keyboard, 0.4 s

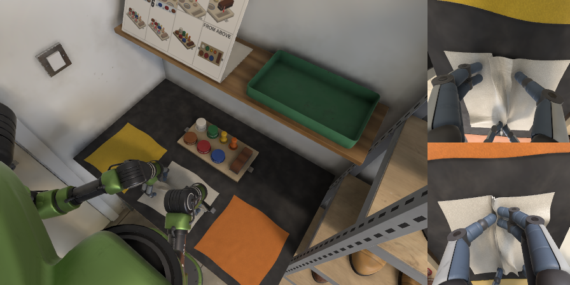R -51 974 310, -1 100 -1, -59 -1 -81, 0, tips 0 -13 143, 12 6 144, -12 3 145. L -209 971 397, 0 100 0, 59 0 81, 55, tips 0 37 145, 12 -36 147, -12 -35 146. Base. Camera 991, 1 85 52, 100 -1 0

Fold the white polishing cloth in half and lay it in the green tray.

L> f3 z4 thumb 0 5 0 index 0 -4 0 middle 0 -4 0
